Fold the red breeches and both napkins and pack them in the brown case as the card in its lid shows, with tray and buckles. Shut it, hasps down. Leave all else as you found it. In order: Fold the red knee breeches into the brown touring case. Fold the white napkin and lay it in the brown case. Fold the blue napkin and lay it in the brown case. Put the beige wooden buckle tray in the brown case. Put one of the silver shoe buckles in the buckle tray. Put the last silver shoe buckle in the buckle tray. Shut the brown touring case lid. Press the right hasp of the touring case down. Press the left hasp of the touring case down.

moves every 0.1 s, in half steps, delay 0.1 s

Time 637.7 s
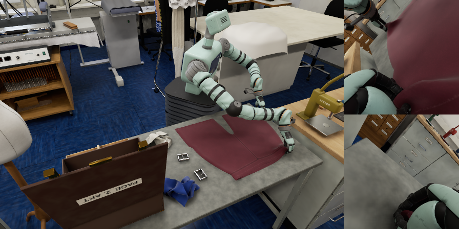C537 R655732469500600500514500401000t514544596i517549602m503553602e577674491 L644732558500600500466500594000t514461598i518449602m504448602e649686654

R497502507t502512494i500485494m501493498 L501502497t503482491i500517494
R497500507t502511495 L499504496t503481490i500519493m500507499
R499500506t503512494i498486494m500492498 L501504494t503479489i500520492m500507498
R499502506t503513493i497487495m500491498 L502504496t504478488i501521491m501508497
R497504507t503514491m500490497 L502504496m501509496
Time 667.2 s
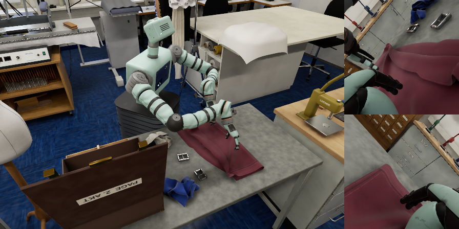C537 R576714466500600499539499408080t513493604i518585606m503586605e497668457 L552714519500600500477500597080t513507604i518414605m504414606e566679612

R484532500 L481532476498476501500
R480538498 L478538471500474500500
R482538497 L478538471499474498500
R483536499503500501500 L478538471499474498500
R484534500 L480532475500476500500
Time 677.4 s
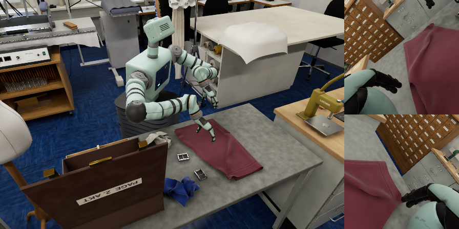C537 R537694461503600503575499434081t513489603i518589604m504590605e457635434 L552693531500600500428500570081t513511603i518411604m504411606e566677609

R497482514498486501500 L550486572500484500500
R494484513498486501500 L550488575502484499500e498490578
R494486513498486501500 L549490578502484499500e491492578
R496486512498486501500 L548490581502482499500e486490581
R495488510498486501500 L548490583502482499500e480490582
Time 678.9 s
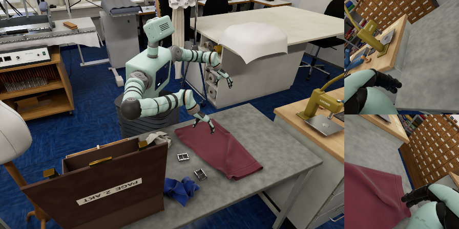C537 R535689467500600500590500457081t513489603i518589604m504590605e453631434 L581688578500600500410500543081t513511603i518411604m504411606e556670658

B501503494
B502509483
B504516472
B506522461
B508527451
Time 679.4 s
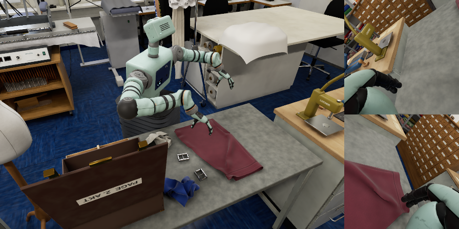C537 R531689466500600500588500453081t513489603i518589604m504590605e449632438 L583688574501600500412500547081t513511603i518411604m504411606e562671656

B510531443
B511535436
B512538430
B513540426
B513542424
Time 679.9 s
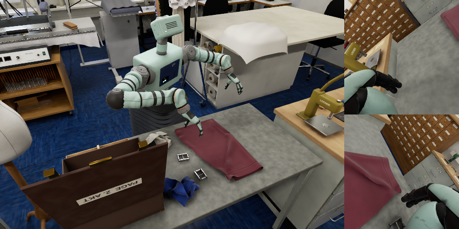C537 R520689465500600500575500434081t513489603i518589604m504590605e432632456 L595688559501600500425500566081t513511603i518411604m504411606e592671643

B513541425
B513540427
B512538430
B511535436
B510531443
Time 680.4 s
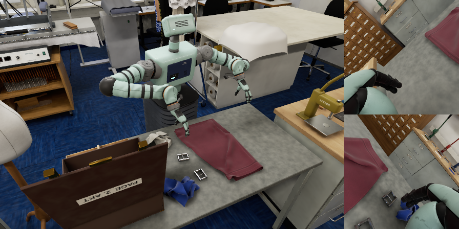C537 R505689467500600500554500416081t513489603i518589604m504590605e418632484 L604688536500600500446500584081t513511603i518411604m504411606e625671617

B508526452
B506521462
B504515473
B502509485
hold
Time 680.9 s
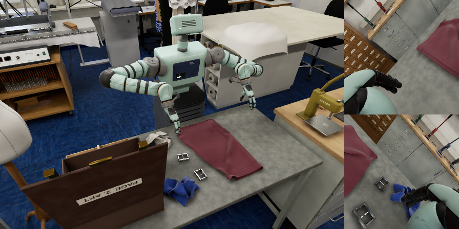C537 R497689471500600500539500408081t513489603i518589604m504590605e414631501 L606689522500600500461500592081t513511603i518411604m504411606e640670598

hold
hold
hold
hold
hold
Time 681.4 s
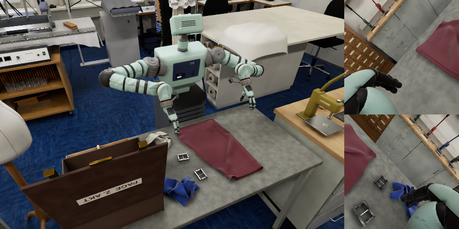C537 R496689471500600500538500407081t513489603i518589604m504590605e414631502 L605688521501600500462500593081t513511603i518411604m504411606e641670597

hold
hold
R520504502 L489504486
R546514501 L480514467
R567526499 L471526450
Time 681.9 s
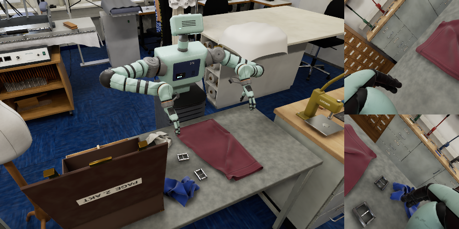C537 R498689471500600500538500407081t513489603i518589604m504590605e416632501 L605689520501600500462500593081t513511603i518411604m504411606e640671596

R582534499 L464534437
R584540500 L462540437
R577546500498498499500 L461546443
R571548500 L461550447498498501500
R565552500 L463552449
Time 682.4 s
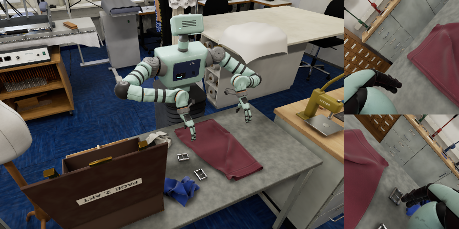C537 R519700470500600500538501408081t513489603i518589604m504590605e436642489 L596700503500600501462499593081t513511603i518411604m504410606e631680579

R559556499 L462554453
R553560497 L462560458498500499500
R547566495 L466566461496500499500
R541570495497498497500e545548503 L468570466
R528558498 L474560476496500499500
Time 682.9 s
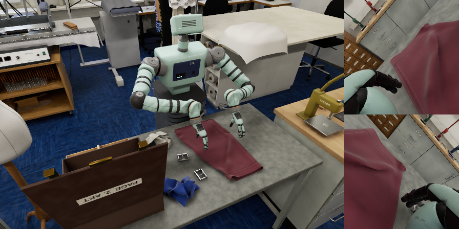C537 R536717469499600500538500408081t513489603i518589604m504590605e454656486 L586717490500600500461500592081t513511603i518411604m504410606e620690570

R517544499 L482542484
R508522500498500499500 L489522495
hold
hold
hold
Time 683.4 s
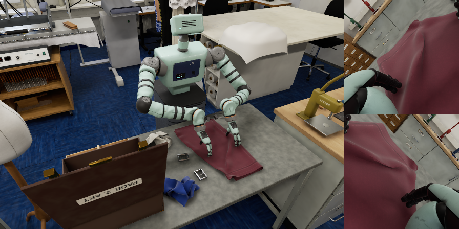C537 R540727468500600499539499408081t513489603i518589604m504590605e459662487 L582727486501600499461502592081t513511603i518411604m504410606e615694569

hold
hold
R498498501 L500496500
R498498499
hold
hold
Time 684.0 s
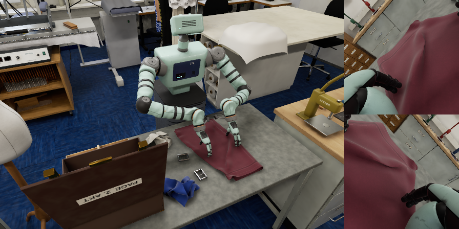C537 R540727468500600498539498408081t513489603i518589604m504590605e459662487 L582727485501600498461502592081t513511603i518411604m504410606e615694569

hold
R499498504 L499500502
R499500504 L499502502
R499502502 L499504502
R500504500 L499504502
R499504502 L498504501
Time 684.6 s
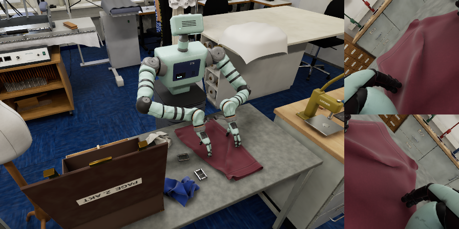C537 R540728468500600498539498408081t513489603i518589604m504590605e459663487 L582728485501600498461502592081t513511603i518411604m504410606e615694569

R499504502 L498504501
R499504502 L499504502
R498502501 L499504502
R498502501 L499504502
R499504502 L499504502
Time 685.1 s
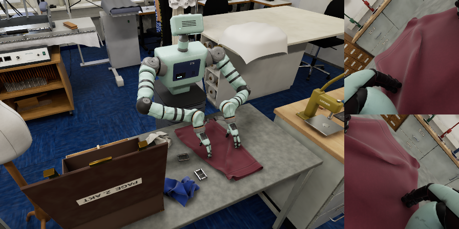C537 R540730468500600498539498408081t513489603i518589604m504590605e459664487 L582730485501600498461502592081t513511603i518411604m504410606e614694569

R499504502 L499504502
R499504502 L499506502
Rm499500500
R499504502
Rt500501500m499499501
R498506501 L500506500
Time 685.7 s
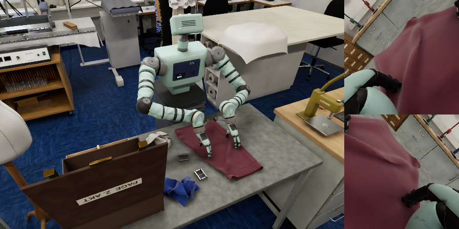C537 R540731468501600498539498408081t513489603i518589604m503590605e459665487 L582731485501600498461502592081t513511603i518411604m503410605e614695569

hold
hold
Lt501499500
Rm500498501
hold
Rt501502501
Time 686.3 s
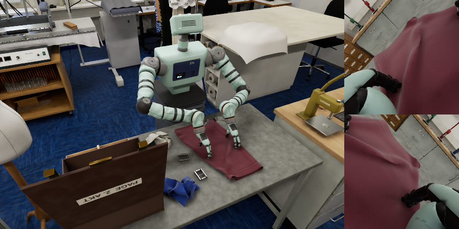C537 R540731468501600498539498408081t513489603i518589604m503590605e459665487 L582731485501600498461502592081t512511603i518411604m503410605e614695569

hold
Rt501502500 Lt501498501
Rt501506501i500497501m500494500 Lt501494502i500503501m500505500
Rm500493500
Rt500507502i500495501m500494500 Lt501493502i500505501
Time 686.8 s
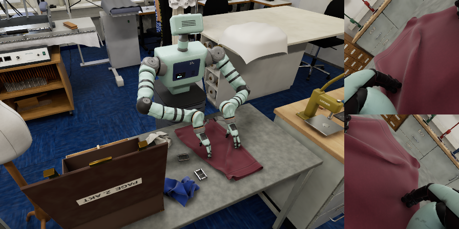C537 R540731468501600498539498408081t513490603i518588605m504589605e459665487 L582731485501600498461502592081t512511603i518412605m503411605e614695569

Rt500510502m500498501 Lt500491502i500504501m500502500
Rt500519503i499491502m500495501 Lt501482503i500510502m500505501
Rt500523502i499488502m500494501 Lt501473503i500515503m500508502
R500506500t501527501i499485503m500491501 Lt502467501i499520502m500511501
R500506500t502529498i500484501m500490500 Lt502464497i499521500m500511500
Rt502531495i500481499m500489500 L502508501t503466493i500520498m500510499
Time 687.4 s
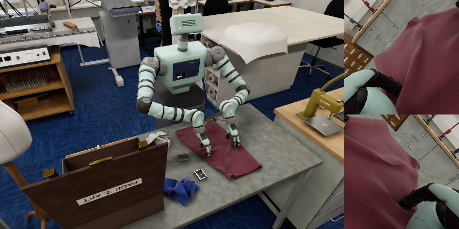C537 R540730468501600498539498408063t512505605i517578607m504583605e459665487 L581730485501600498461502592060t512494606i517425607m503419606e614695569

Rt502525492i500479495m500485498 L502508501t504465485i500527491m500521496
R499506502t501512495i500485496m500489499 Lt503480490i500521493m500516498
Rt500494501i500497499m500498500 Lt500502500i500505498m500504500
Rt499476505i500512501m500507501 L501502504t498526506i500487502m500489502
R497502503t499470504i500516501m500510501 Lt498535506i501480502m500484502
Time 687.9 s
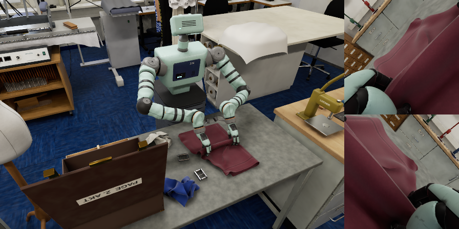C537 R540731467501600498539498408018t514533600i518560604m504566604e459665487 L582731485501600498461502592008t515463599i517444604m503439604e614695569

Rt499472502i500517501m500510501 Lt498534503i501479500m500485501
Rt499477499i500513499m500507500 Lt499528499i501483499m500489500
Rt499484498i500508499 Lt500520497i500489498m500493499
Rt500489498i500505499 Lt500514498i500497500m500496500
R499504504t500503500i500497500m500497500 Lt500497500i500506500m500503500
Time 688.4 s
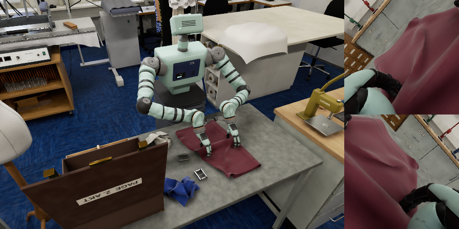C537 R540730468501600498539498408068t513498604i518579605m504578605e459665487 L582731485501600498461502592070t512503604i518419605m503421605e614695569

Rt501516502i500491501m500496501 L499504502t500491502i500508501m500505501
R499504502t501532500i500480500m500490500
R499506502t503544492i500472497m500485498 Lt501491501m500504500
Ri500476496m500486498
Ri499482495m500486498 L500508500m500502500
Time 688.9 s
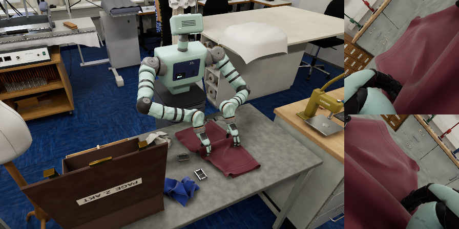C537 R540730468501600498539498408034t513519604i518563605m504569604e459665487 L582731485501600498461502592064t512502604i518425605m503424605e614695569

Rt500504499i500491498m500490500 Lt501487501i500508500m500504500
R498506501t499496503i500496500m500494501 L499506502t502472499i499517499m500509500
Rt499495503i500498501m500498501 L499504502t503460493i499525496m500514498
Rt499489503i500505501m500504501 Lt503463491i499523495m500514498
Rt499481503i500514502m500512502 Lt502478493i500516496m500514498
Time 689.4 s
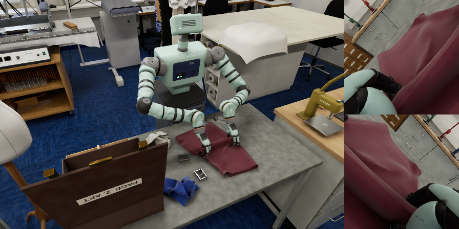C537 R540731468501600498539498408010t514532602i518553604m504556604e459665487 L581731486501600499461501592031t513480604i517440605m503433604e614695569

Rt499477502i500518501m500515501 Lt500496499i500507499m500509500
Rt499478501i500518501m500514501 L499504502t499502501i500504500
Rt499481500i500514500m500510500 L499506502t499504502i500503500m500502501
R499506504t499485500i500510500m500507500 Lt499504502i500502501m500502501
Rt499488500i500507500 Lt499505502i500501501m500501501
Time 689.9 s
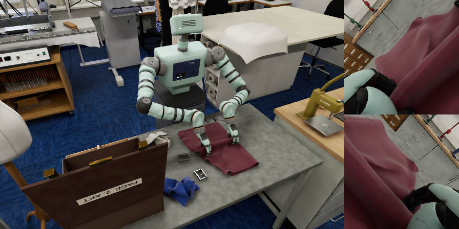C537 R540730468501600498539498408049t513510604i518571605m504572605e459665487 L582731485501600498461502592010t514469602i517448604m503446604e614695569

Rt500498500i500501500m500500501 L501508502i500500501m500500501
Rt501513500i500492500m500496500 Lt499508502i501494501m500495501
Rt502529497i500482499m500490500 Lt499515502i501486501m500488501
Rt503541490i500474496m500486498 L501506502t499518502i500483501m500486501
Rt503536489i500476495m500486498 Lt499518501i500485500m500487500
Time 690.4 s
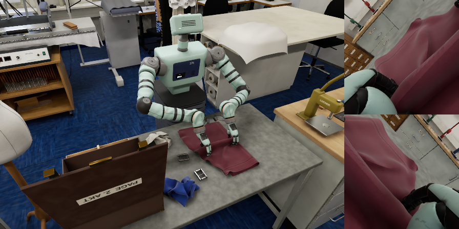C537 R540730468501600498539498408045t513512604i517568605m504571605e459665487 L582731485501600498461502592019t513475603i518445605m503442605e614695569

Rt502519493m500489498 Lt500516500i500488499m500490500
Rt500502501i500492499m500494501 Lt500514500i500492499
Rt499496503i499496500m500497501 Lt500513500i500494500
Rt499495503i499498500 L499506504i500497500
R498506501t499496502i500499500m500498501 Li500500501
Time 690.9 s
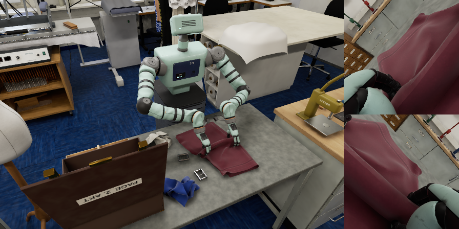C537 R540730468501600498539498408009t514534601i518553604m504557604e459665487 L582731485501600498461502592051t512491604i518427605m503429605e614695569

Rt499497501 L499506502t500497500i500505500m500503500
R497506503t499492502i500504501m500503501 Lt500494500i500506500m500504500
Rt499485502i500510501m500508501 L499504502m500504500
Rt499483502i500513501m500510501 Lt500494500i500504500
Rt500483501i500512501m500509501 L500506500t501487500i500508500m500503500
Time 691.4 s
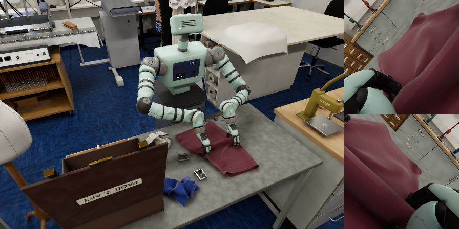C537 R540730468501600498539498408018t513527603i518556604m504559604e459665487 L582731485501600499461501592050t512493604i517431605m503432605e614695569

Rt500485501i500510501m499507501 Lt502473496i500517498m500508499
Rt500487500i500508500m499505500 Lt503463490i500523495m500512498
Rt500489500i500506500m499504500 Lt503472491m500511498
R499506502t500501500i500501500m500501500 Lt502487495i500511497
Rt501514499i500492500m500496500 Lt500501501i499502500m500499501
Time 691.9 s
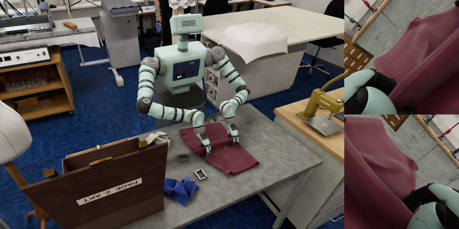C537 R540730468501600498539498408045t513511604i517568605m503569605e459665487 L582731485501600498461502592008t514466600i518447603m504444603e614695569

Rt502528495i500483498m501491499 Lt499513504i500493502m500494502
Rt504538487i500476494m501487497 Lt499519504i500489502m500491502
R498504501t503529489i500480494m500489498 L501504502t499519504i500489502m500492502
Rt501512496i500490497 Lt499517502i500490501m500493501
R499504502t499501501i499495499m500498501 Lt499514501i500493501m500495501
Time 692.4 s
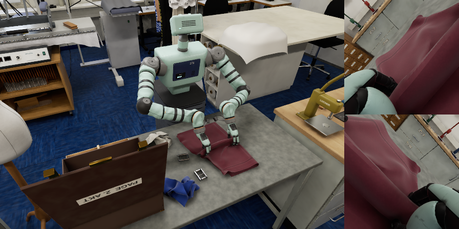C537 R540731468501600498539498408006t515537599i518554603m504558603e459665487 L582731485501600498461502592027t513478603i518439605m504438605e614695569

R499506502t499497502i499498500m500499501 Lt499513501i500494501
Rt499496502i500499500m500500501
Rt499496502i500500501m500500501 Li500498500
Rt499497502 L499506502t500498500i500504499m500504500
Rt499493502i500503501m500502501 Lt501488498i500508498m500504499
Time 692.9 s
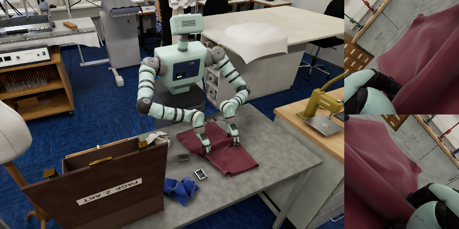C537 R540731468501600498539498408010t514532602i518554604m503556604e459665488 L582731485501600498461502592044t512490605i518433606m503433605e614695569

Rt499488502i500506501m500505501 Lt502472494i500517497m500508498
Rt499486502i500508501 Lt504461486i499524493m500512496
Rt499486501i500508501m500505501 Li499521493m500512497
Rt500487501i500507501m500504501 Lt502486495i500513496m500508499
R497506503t500489501i500506501 L501504502t500495499i500509498m500503501
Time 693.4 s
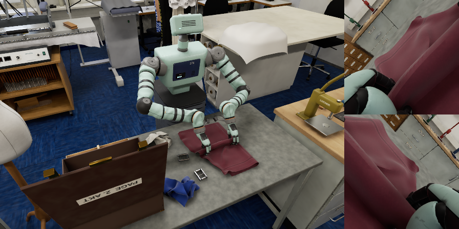C537 R540730468501600498539498408023t513523603i517558605m503560604e459665487 L581731485501600498461502592006t514465599i517448603m503445602e614695569

Rt500490501i500506501m500503501 L501506502t500500501i500505500m500501501
R498504501m500502501 Lt499502501i500503500
Lt499503502m500501501
R499506502t500502500i500498500m500497500 Li500502500
Rt500512498i500492498m500496499 Lt499505502i500499501m500498501
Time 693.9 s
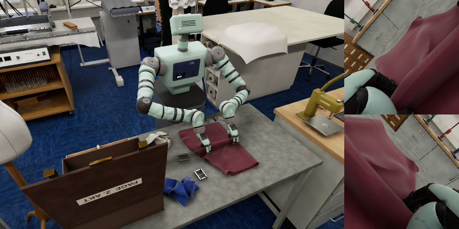C537 R540730468501600498539498408036t513514604i517563605m503563605e459665487 L582731485501600498461502592009t514469602i517448604m503446604e614695569

Rt502527493i500483496m500492498 Lt499509502i500495501m500496501
Rt504537485i499476492m500488496 Lt499511502i501493501m500495501
Rt503528488m500490497 Lt499511502i501493501m500495501
R500504500t502515494i500488496m500493499 Lt500511502i501493501m500495501
Rt501507498i501492498m500497500 Lt500511501i500494501m500496501
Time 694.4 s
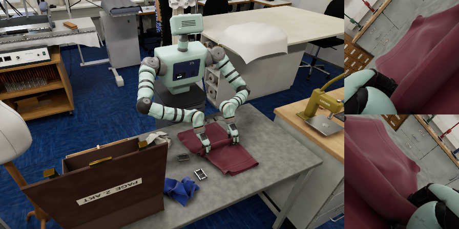C537 R540731468501600498539498408006t513534600i516550603m503554603e459665488 L582731485501600498461502592018t513474603i518444605m503443605e614695569

R498506501t500503500i501496500m500499501 L499506502t500511501i500494501m500496501
Rt500502501i500497500 Lt500502500i500499500m500499500
Rt500498501i500500501m500501501 Lt500491499i500505499m500503499
Rt499493502i500504501m500503501 Lt501480495i500512497m500507498
R499506502t499491502i500506501m500504501 Lt503471489i499519494m500510497
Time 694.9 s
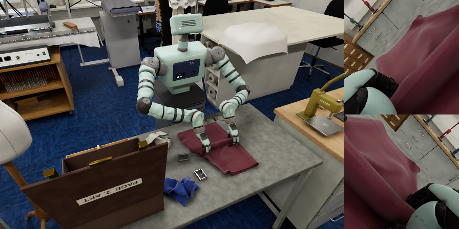C537 R540731468501600498539498408008t514531602i517550604m503553604e459665488 L581731485501600498461502592024t513478604i518441605m504441605e614695569

Rt499491502i501507501 L502506501t503476490
Rt499491502i501507501m500503502 Lt501487495i500510497m500504499
Rt499491502i501506502m500503502 L501506502t501493498i500506499m500502500
Rt499491502i500506502 Lt500497500i500504500m500501501
Rt500497501i500502501m500501501 Lt500498500i500503500
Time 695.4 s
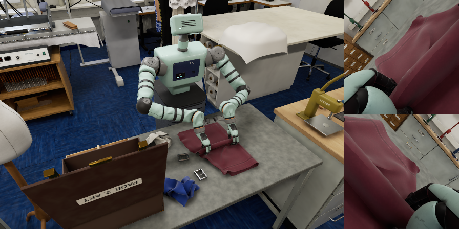C537 R540730468501600498539498408019t513525604i518555605m503556605e459665487 L582731485501600498461502592006t514466602i518448604m503446603e614695569

R498508501t501508498i500496498m500497499 Lt500500501i500502500
Rt502518495i500489497m500494498 Lt500501501
Rt502522492i499487495m500492497 Lt500502501i500501500m500500501
R499504502t503524489i499485494m500492497 Lt500498499i500503499m500501500
R499504502t504527485i499483492m500490496 Lt500493497i500506498m500503499
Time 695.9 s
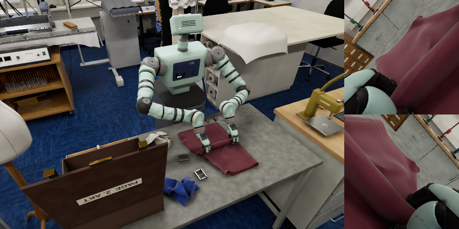C537 R540731468501600498539498408006t513532602i517550603m503552603e459665487 L582731485501600498461502592008t513467603i518448604m503447604e614695569

R499506502t504527485i499482492 L501506502t501484493i500512496m500506498
Rt504528485i500481492m501491497 Lt503474486i499519492m500510496
Rt504528484m501490497 Lt504471483i499521490m501511495
Rt503529483 Lm501510496
Rt504529483i499480491m500489496 L502506501i501521490
Lt504472483
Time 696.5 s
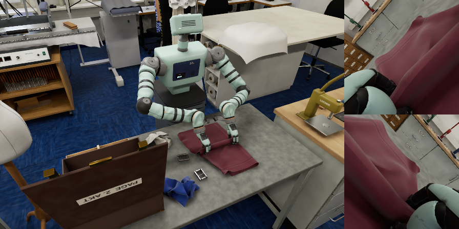C537 R540731468501600498539498408004t513533602i516549603m503550604e459665488 L581731485501600498461502592004t513465602i516449604m504449604e614695569

Rt505530483 Lt504471483i500522490m500510496
Ri499479490
Rm501489495 L501508502
Rt504531482
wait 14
R498506501 L500506500
R498500501 L500500500
R498490501 L500490500
